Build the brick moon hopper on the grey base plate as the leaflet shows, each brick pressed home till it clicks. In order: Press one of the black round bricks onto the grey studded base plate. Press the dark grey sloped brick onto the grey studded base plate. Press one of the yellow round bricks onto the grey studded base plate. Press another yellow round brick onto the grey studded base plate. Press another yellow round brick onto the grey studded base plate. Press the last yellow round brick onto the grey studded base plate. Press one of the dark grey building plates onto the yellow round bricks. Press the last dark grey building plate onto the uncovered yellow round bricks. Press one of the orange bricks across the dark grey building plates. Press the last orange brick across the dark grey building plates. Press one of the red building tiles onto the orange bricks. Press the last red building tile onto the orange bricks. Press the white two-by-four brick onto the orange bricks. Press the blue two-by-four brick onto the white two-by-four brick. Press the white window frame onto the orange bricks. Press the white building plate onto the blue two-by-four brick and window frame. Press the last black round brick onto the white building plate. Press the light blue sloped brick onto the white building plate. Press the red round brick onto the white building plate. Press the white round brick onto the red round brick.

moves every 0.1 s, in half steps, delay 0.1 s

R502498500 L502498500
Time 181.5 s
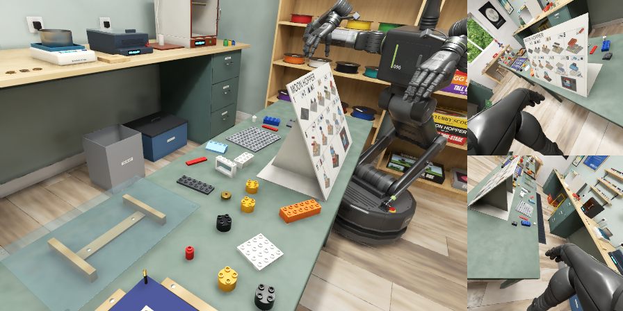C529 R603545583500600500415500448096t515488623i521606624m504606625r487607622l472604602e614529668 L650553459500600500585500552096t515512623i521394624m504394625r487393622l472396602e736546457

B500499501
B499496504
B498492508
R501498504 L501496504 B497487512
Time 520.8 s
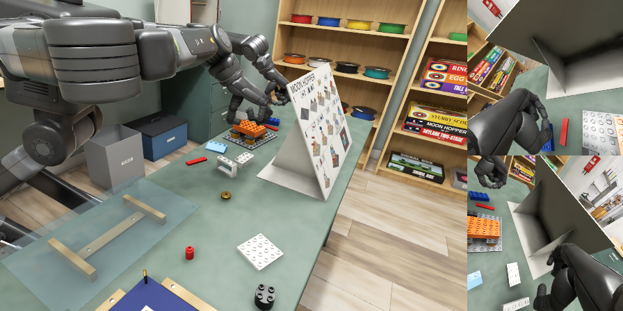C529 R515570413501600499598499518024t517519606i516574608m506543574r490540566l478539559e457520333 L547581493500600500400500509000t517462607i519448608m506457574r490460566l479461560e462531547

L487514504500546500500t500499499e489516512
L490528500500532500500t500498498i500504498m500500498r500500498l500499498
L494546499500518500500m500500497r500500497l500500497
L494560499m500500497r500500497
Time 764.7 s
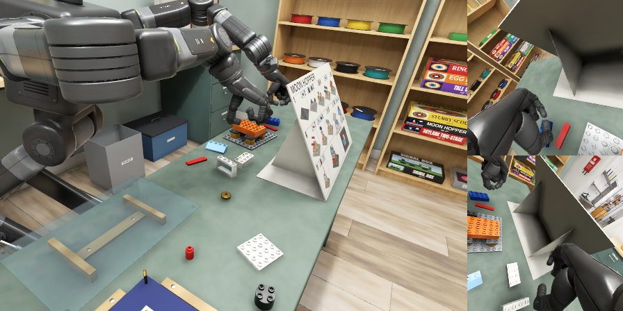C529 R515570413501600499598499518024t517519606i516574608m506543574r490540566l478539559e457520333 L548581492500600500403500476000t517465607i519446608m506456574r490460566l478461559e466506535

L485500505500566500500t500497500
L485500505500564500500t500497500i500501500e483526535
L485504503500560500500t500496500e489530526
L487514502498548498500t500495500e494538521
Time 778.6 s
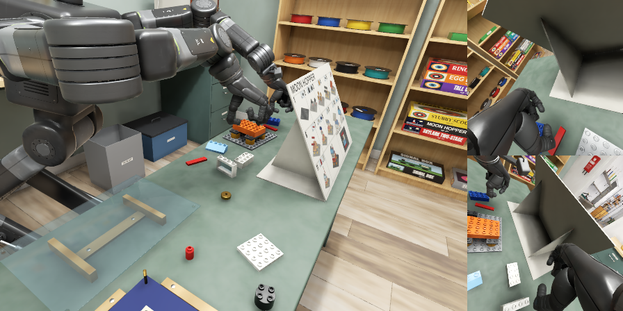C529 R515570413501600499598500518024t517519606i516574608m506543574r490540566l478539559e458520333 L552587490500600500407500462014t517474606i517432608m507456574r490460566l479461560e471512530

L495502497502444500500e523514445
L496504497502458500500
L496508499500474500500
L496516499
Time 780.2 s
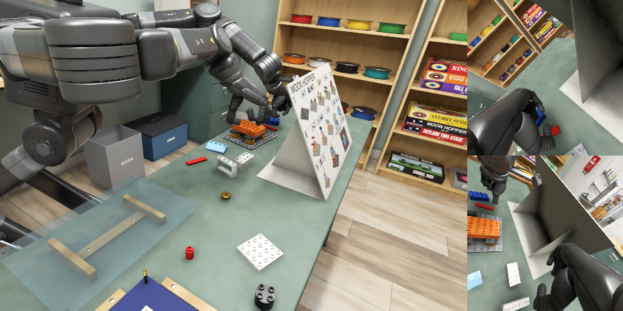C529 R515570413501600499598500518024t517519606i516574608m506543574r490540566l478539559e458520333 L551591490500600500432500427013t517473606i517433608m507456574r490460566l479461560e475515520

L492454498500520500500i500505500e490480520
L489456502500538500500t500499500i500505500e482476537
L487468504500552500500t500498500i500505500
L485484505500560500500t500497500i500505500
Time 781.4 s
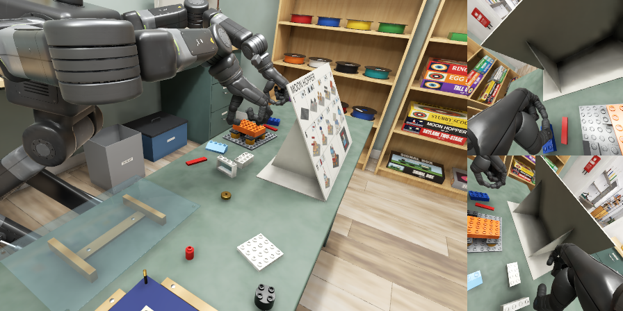C529 R515570413501600499598500518024t517519606i516574608m506543574r490540566l478539559e458520333 L545581493500600500402500522000t518462607i519449608m507456574r490460566l479461560e461511546

L489528502500532500500t500498499i500502499
L492548498500518500500t500498498i500503498m500500497r500499498l500499498
L494558499r500500497l501500497e511536494
L495550497m500500497l501500497e512526490
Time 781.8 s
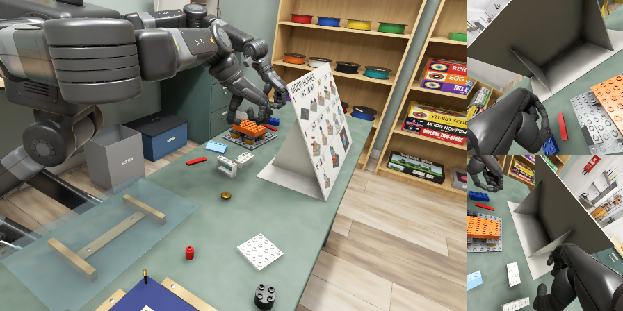C529 R515570413501600499598499518024t517519606i516574608m506543574r490540566l478539559e458520333 L544586494500600500411500546000t517460607i519449608m507456574r490460565l479461559e460517549

L495530497m500500497r500500497l500500498
L495514497m500500497
Lr499499498l500499499
hold
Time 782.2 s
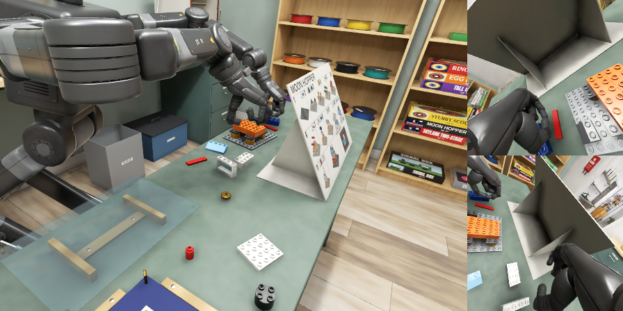C529 R515570413501600499598499518024t517519606i516574608m506543574r490540566l478539559e457520333 L544593494500600500412500547000t517460606i519449608m507456569r491460562l479461556e461520549

hold
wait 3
L496514497
L496530497
L495542497t501499499
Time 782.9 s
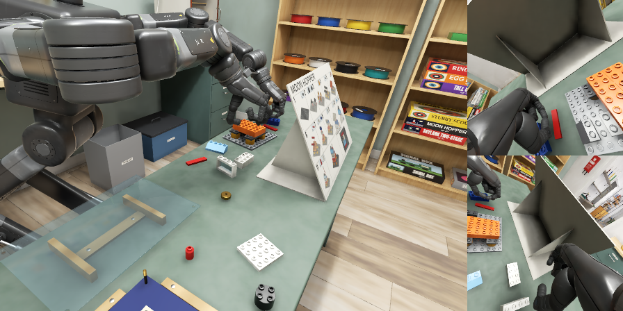C529 R515570413501600499598499518024t517519606i516574608m506543574r490540566l478539559e458520333 L544595494500600500411500547000t517460606i519449608m507456569r490459561l479460555e461520549

L495542497i501502499
L495538497
L495530495t500498499
L495522497
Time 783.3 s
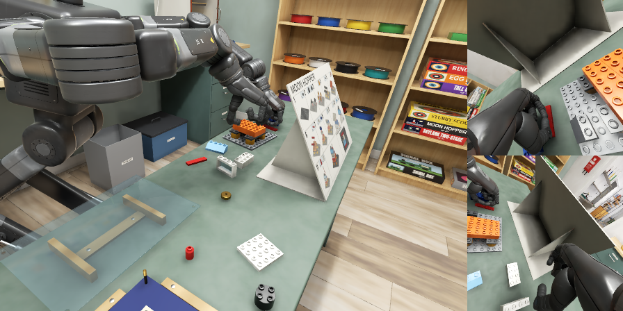C529 R515570413501600499598500518024t517519606i516574608m506543574r490540566l478539559e458520333 L544603494500600500412500547000t518461606i520449608m507456569r490459561l479460555e462524548

L496518497
L501512494
L508512491t500497498i500502499
L523510484m500500498r500499498l500500498
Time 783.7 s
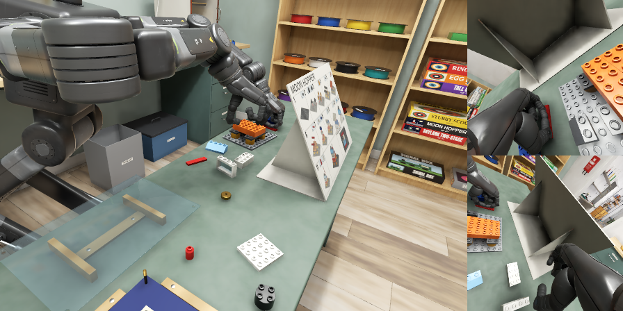C529 R515570413501600499598499518024t517519606i516574608m506543574r490540566l478539559e457520333 L545604493501600499411501547000t518461606i520451606m507456569r490459561l479460555e463526547

L533510480t501495499i500502499m500500497e528524461
L528510481r500499498l500499498e526520462
L517510485m500500498r500499498
Ll500499499
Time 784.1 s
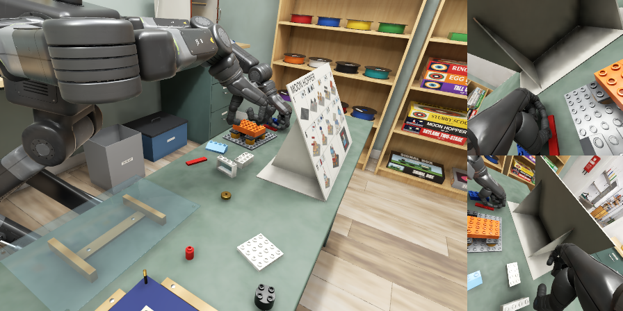C529 R515570413501600499598500518024t517519606i516574608m506543574r490540566l478539559e458520333 L551604491500600499411501546000t518461605i520450606m507456566r490458559l478459553e467527541

L499506496
L495496497
L495484497t500496499
L495468497t500501500i499498500m500500502r500501502l501501501
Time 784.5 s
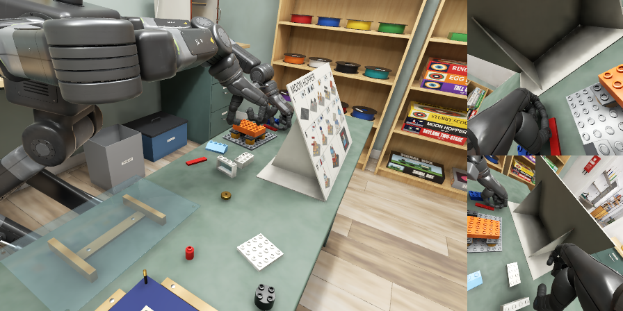C529 R515570413501600499598500518024t517519606i516574608m506543574r490540566l478539559e458520333 L552604490500600500412500547000t518460606i520450607m507456565r490458558l478459552e468527540

L495458497t500508501i499490501m499500506r500502503l501502504
L495470497t500512501i498484500m500502506r500502507l500501503
L495486497t500512501m500500506r500501506l501502504
Lm500501503
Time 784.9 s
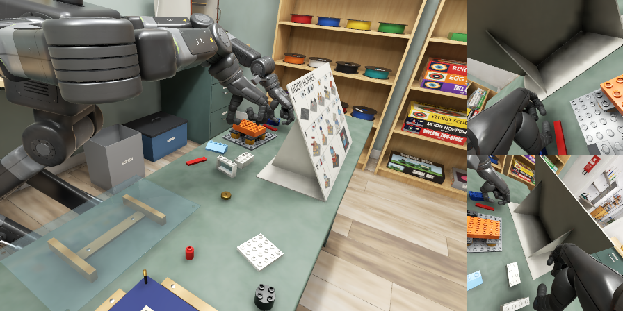C529 R515570413501600499598499518024t517519606i516574608m506543574r490540566l478539559e457520333 L552598490500600500412500547007t517469607i518437607m506457571r490460563l478460556e467525541

Lm500499503r500500502l501501503
hold
L495496497
L496490497t500500499l500499501
L496476497500496500500
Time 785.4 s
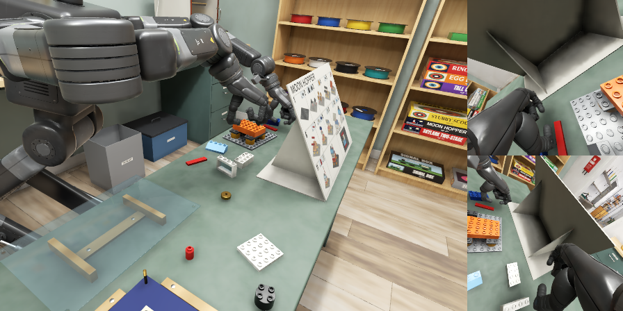C529 R515570413501600499598500518024t517519606i516574608m506543574r490540566l478539559e458520333 L552597490500600500411500547014t517474607i518433607m507456574r490460566l479462559e467524541

L495458497500486500500e501480496
L495450497502472500500e502464490
L495460497502456500500e508460479
L495476497502444500500
